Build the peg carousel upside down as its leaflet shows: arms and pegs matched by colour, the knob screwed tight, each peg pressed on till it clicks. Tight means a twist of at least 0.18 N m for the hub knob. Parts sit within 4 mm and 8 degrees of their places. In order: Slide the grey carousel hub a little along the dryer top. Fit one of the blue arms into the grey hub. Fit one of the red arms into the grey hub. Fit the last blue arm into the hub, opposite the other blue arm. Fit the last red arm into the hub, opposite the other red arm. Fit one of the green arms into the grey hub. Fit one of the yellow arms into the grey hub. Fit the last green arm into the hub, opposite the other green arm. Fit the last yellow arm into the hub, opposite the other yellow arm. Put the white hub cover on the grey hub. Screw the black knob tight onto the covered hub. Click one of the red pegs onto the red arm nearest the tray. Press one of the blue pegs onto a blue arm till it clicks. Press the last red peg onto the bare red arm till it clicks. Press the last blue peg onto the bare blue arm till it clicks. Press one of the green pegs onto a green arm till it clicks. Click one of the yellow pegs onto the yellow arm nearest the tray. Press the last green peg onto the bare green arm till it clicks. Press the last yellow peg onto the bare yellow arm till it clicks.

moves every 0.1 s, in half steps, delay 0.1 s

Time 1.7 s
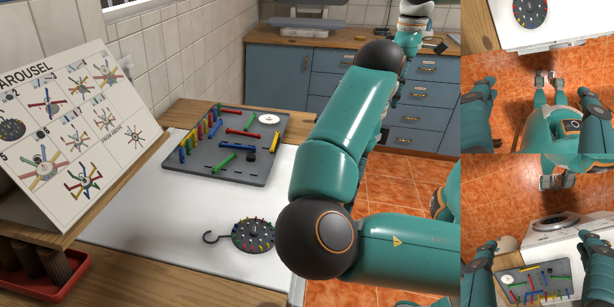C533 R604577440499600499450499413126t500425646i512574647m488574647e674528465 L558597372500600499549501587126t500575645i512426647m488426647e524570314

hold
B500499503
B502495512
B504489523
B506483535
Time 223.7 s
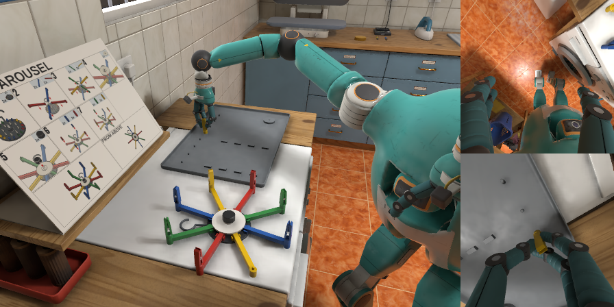C533 R480637518500600500433500574000t500493643i512512647m488497641e553567517 L582597337501600500449501586126t500575645i512426647m488426647e616570278

R504470490e507504504
R507452469500498500500
R513454437502494501500
R518472407502492501500t500517491i500474487
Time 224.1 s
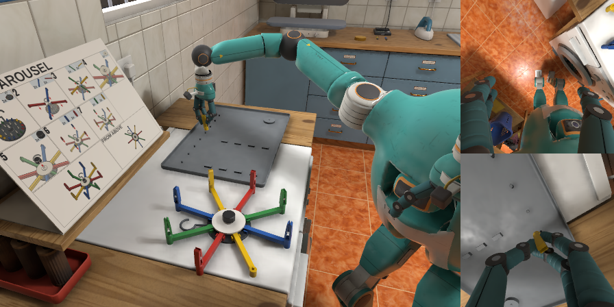C533 R481631515500600500432500574000t500493643i512512647m488497641e555567518 L582597337501600500449501586126t500575645i512426647m488426647e616570278

R521486391501490503500
R524490385499488502500
R524492385499488502500
R522494384501486503500
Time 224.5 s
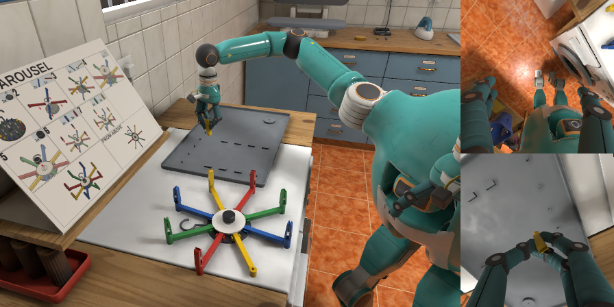C533 R485627492498600500427498568000t500492644i512512647m488497641e556566518 L582597337501600500449501586126t500575645i512426647m488426647e616570278

R522494384501486503500
R522492384499484502500
R522492384499484502500
R524494385498484503500
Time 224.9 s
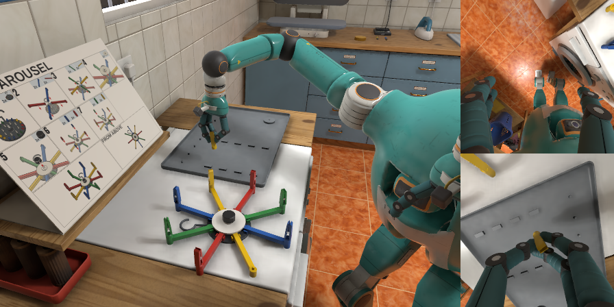C533 R490625466496600501420496560000t500492644i512512647m488497641e548567514 L582597337501600500449501586126t500575645i512426647m488426647e616570278

R522494384500484504500
R522492384500484504500e439504446
R523492383499484502500e439498436
R522492384499484502500
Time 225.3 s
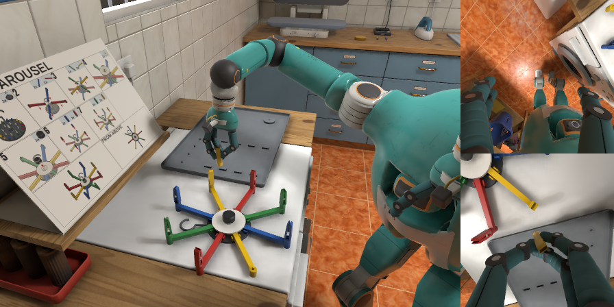C533 R495624440493600500413494550000t500492644i512512647m488497641e536569504 L582597337501600500449501586126t500575645i512426647m488426647e616570278

R524494385498482503500i500473486
R525492384498482503500
R525492384498484503500
R522492384498486503500
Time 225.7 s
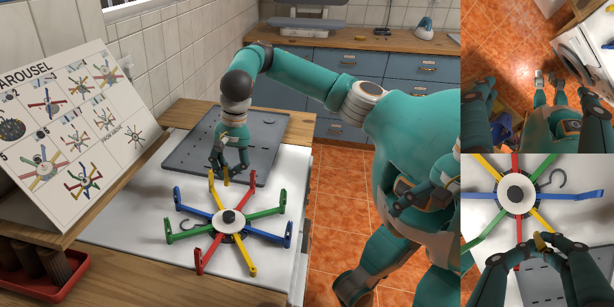C533 R500622415492600499408493538000t500492644i512512647m488497641e523569487 L582597337501600500449501586126t500575645i512426647m488426647e616570278

R522494384499486502500e466494396
R523494383499486502500
R525492384498488503500
R524494385498488503500
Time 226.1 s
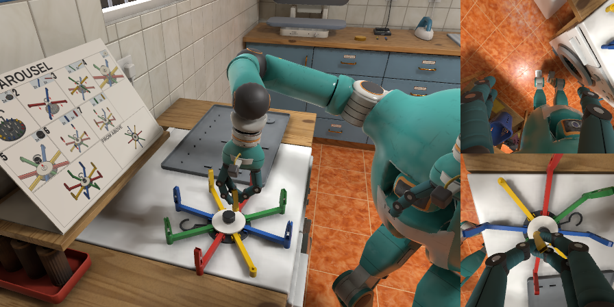C533 R505621389490599498404491528000t500492644i512512647m488497641e515568464 L582597337501600500449501586126t500575645i512426647m488426647e616570278

R522504396498488503500t500516492
R518522415499490502500
R510538443
R505544473
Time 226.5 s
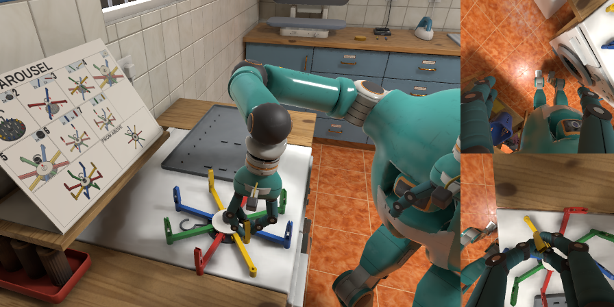C533 R509622366489599497403489520000t500492644i512512647m488496641e514570442 L582597337501600500449501586126t500575645i512426647m488426647e616570278

R503534492
R500516500
R500504500
hold
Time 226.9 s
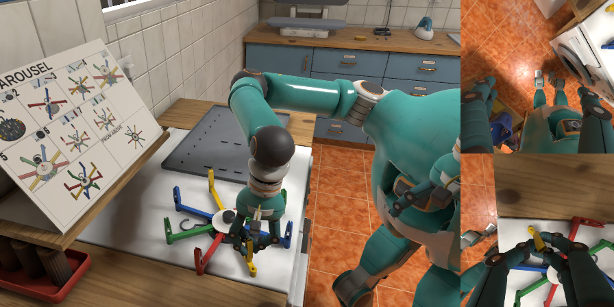C533 R510629362488599496402489519000t500492644i512512647m488496641e513573438 L582597337501600500449501586126t500575645i512426647m488426647e616570278

Ri500473485
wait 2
R494494499494484501500
R488492497489470503500
R491494499492478502500e498498522
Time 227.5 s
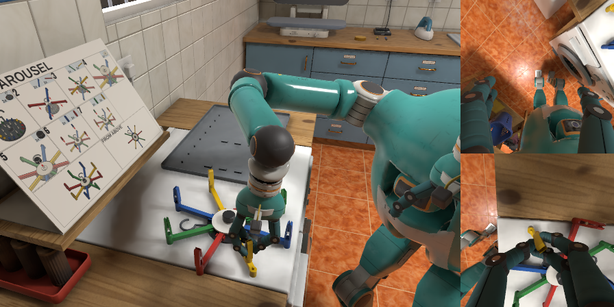C533 R510629362488599494402489515000t500492644i512511647m488496641e513573439 L582597337501600500449500586126t500575645i512426647m488426647e616570278

Re500494507
hold
hold
hold
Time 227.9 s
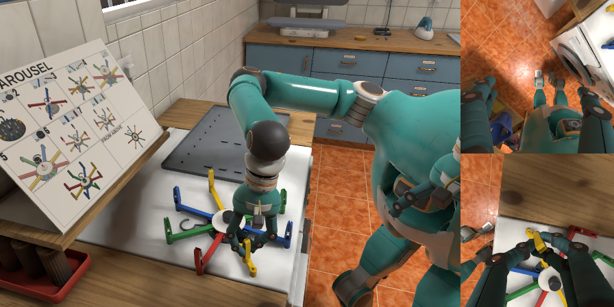C533 R509628362488599489401489506000t500492644i512511647m488496641e513573442 L582597337501600500449501586126t500575645i512426647m488426647e616570278

hold
hold
R517508496508500503500
R532516494513500506500
R525516494508500505500t500516492i500472484
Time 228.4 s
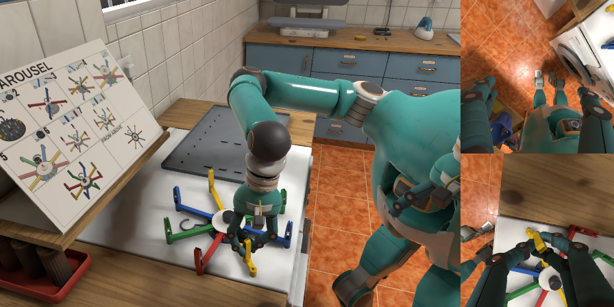C533 R510629362487599491401488505000t500492644i512511647m488496641e513573440 L582597337501600500449501586126t500575645i512426647m488426647e615570278

R508514498503500502500
R500514500
R500514500
R501516498
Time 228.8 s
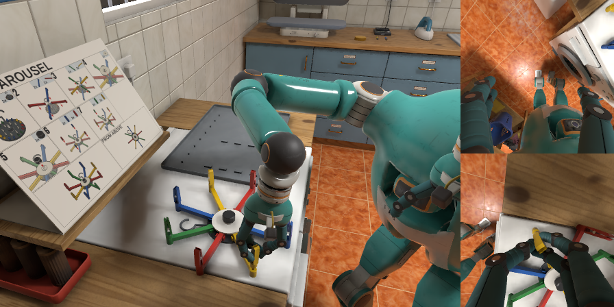C533 R513632361485599496401485505000t500492644i512511647m488496641e513574437 L582597337501600500449501586126t500575645i512426647m488426647e615570278

R500516500
R499516502
R499516502
R499514502
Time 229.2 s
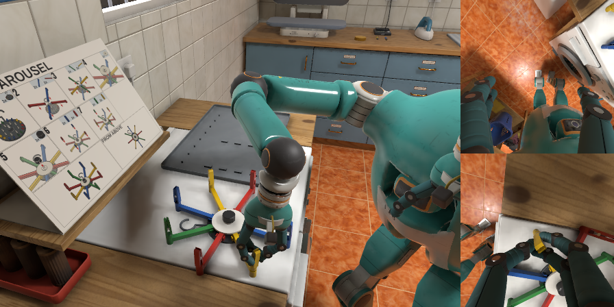C533 R513634361485599495401485505000t500492644i512511647m488496641e513575437 L582597337501600500449501586126t500575645i512426647m488426647e616570278

hold
hold
hold
R497504501t500512495i500478489m500495498
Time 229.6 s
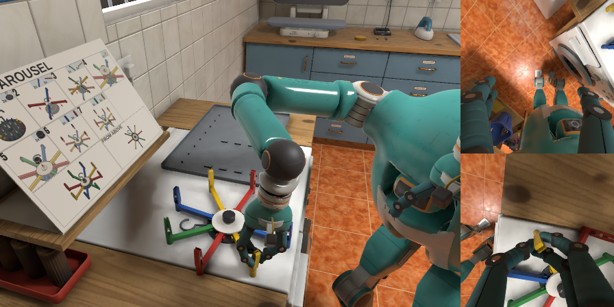C533 R513635361485599495401485505000t500492644i512511647m488496641e513575437 L582597337501600500449501586126t500575645i512426647m488426647e616570278

R497500501t500504498i500492497m500498499
R499498502t500499500i500501500m500501500
R499496502t500498500i500502500m500502500
R499488502t500497500i500503500m500504500
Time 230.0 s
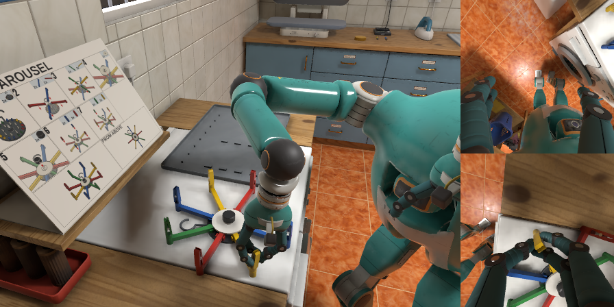C533 R513635361485599495401486505000t500490644i512513647m488497641e513575437 L582597337501600500449501586126t500575645i512426647m488426647e616570278

R500476500t500496500i500503499m500505500
R500464500t500488501i500511499m500515503
R500454500t500486501i500512500m500523505
R499446502501500498500i500509500m500522504
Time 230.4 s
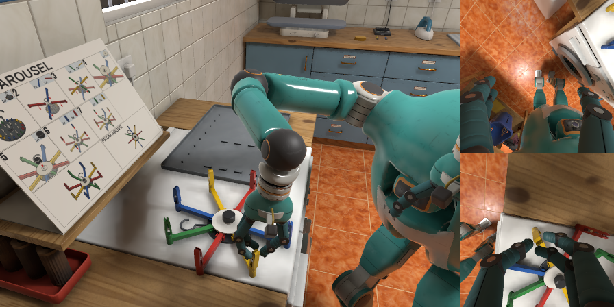C533 R513629361485599495401486505013t500482645i512519646m488506643e513573437 L582597337501600500449501586126t500575645i512426647m488426647e616570278

R502440508502500497500t500493500m500515503
R509438527503500495500m500508501
R517440548503500492500e504468543
R523454569503500492500m500502500e503474560
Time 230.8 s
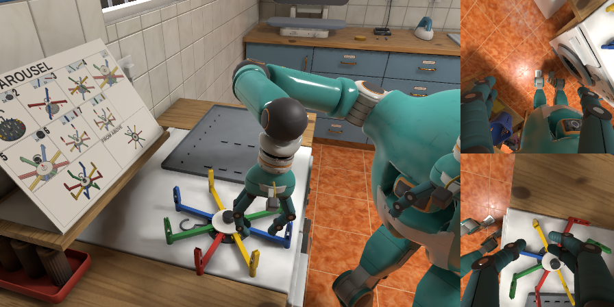C533 R515615365489599496401489505035t500473645i512526647m488524646e515567439 L582597337501600500449500586126t500575645i512426647m488426647e616570278

R528472581504500490500e502484572
R529484586504500490500
R529484586504500490500
R527486578504500490500
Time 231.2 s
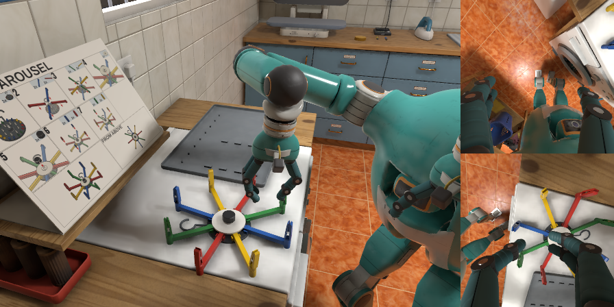C533 R521609383495600498400495504036t500473645i512526647m488525646e515563454 L582597337501600500449500586126t500575645i512426647m488426647e616570278

R524486567504500493500
R520490555503500495500
R513494539
R508498521
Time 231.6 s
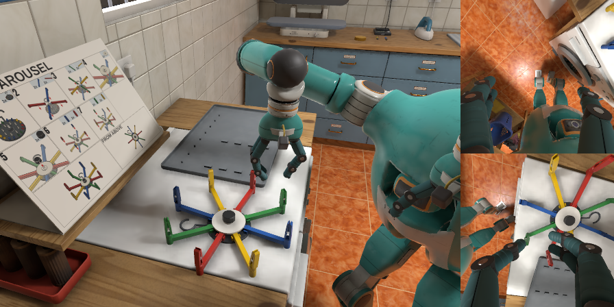C533 R526606397499600499400499504036t500473645i512526647m488526646e518563468 L582597337501600500449500586126t500575645i512426647m488426647e616570278

R501498506501500498500
hold
hold
hold
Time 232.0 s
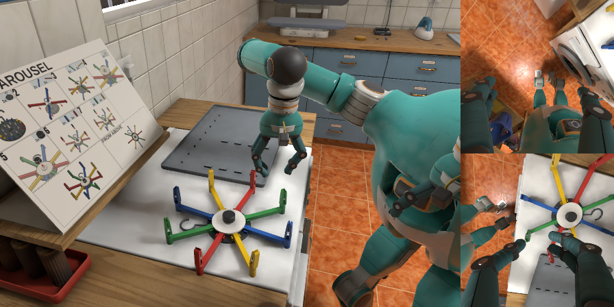C533 R527606398500600500400500504036t500473645i512526647m488526646e518563470 L582597337501600500449501586126t500575645i512426647m488426647e616570278

R491510476500502500500t500503500i500497500m500497500
R482520446500504500500t500505499i500496499m500497499
R472528424500506500500t500503500i500497500m500498500e483510433
R468532414500508500500t500505499i500496499m500496499e486508423
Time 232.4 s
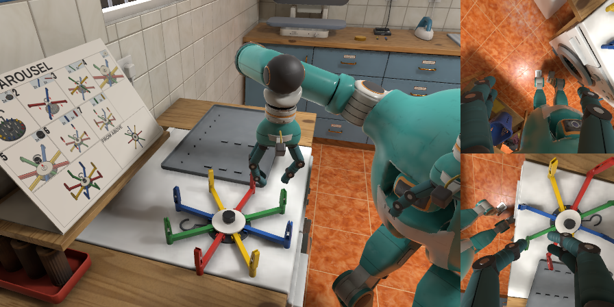C533 R524609391500600500400500506030t500476645i512523646m488523646e517564465 L582597337501600500449501586126t500575645i512426647m488426647e616570278

R468534412500510500500t500499501i500501501m500501501
R468534412499510502500i500501501m500500501
R469534417499508502500t500498501
R473532429499506502500
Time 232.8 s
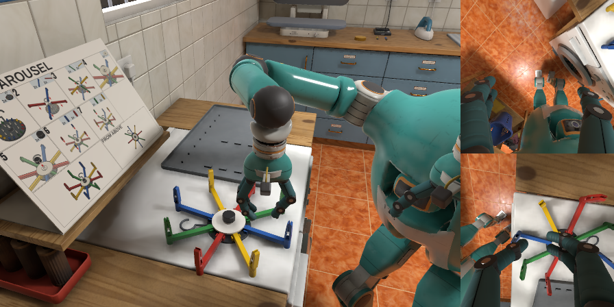C533 R517616371501600500401500513030t500476646i512523647m488523647e514567447 L582597337501600500449501586126t500575645i512426647m488426647e616570278

R482532449497504501500
R488530469497502501500
R494518487
hold
